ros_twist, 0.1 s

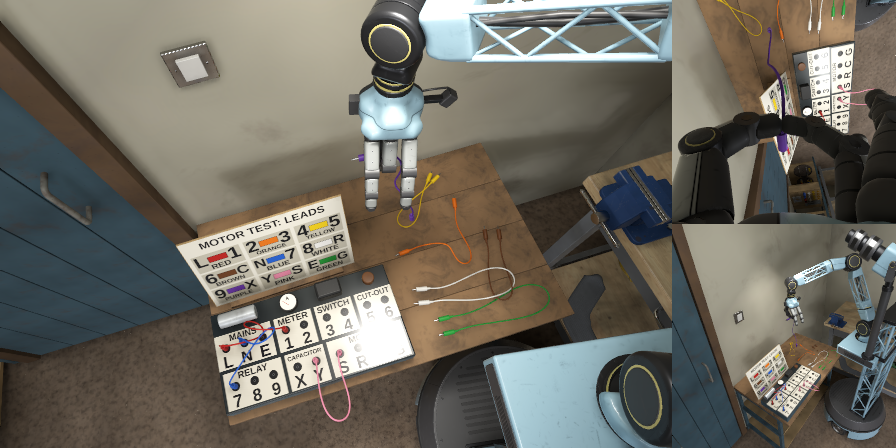R 534 375 525, -2 4 -100, -99 10 3, 0, tips 0 -14 158, 30 98 174, 0 6 161, -30 98 174. Camera 108 483 1172, 42 0 -91, -14 -99 -6

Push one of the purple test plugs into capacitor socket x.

twist: {linear: {x: -0.271, y: 0.063, z: -0.008}, angular: {x: -0.06, y: -0.04, z: -0.29}}
gripper: {position: 0.000}
thumb: {thumb_x: 0.000, thumb_y: 0.000, thumb_z: 0.000}
index: {index_x: 0.000, index_y: 0.000, index_z: 0.000}
middle: {middle_x: 0.000, middle_y: -0.010, middle_z: -0.005}
ring: {ring_x: 0.000, ring_y: -0.009, ring_z: 0.009}
